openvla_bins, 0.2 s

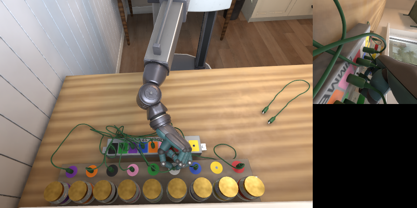R 50 196 504, -19 98 -4, 97 17 -18, 0, tips 17 37 104, 19 58 104, 7 33 70, -8 29 64, -17 31 56. Base. Camera 582, -5 -56 -83

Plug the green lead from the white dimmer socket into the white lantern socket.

129 127 130 128 128 128 0 128 131 126 128 125 126 128 128 128 128 128 128 128 128 128 128 128 128
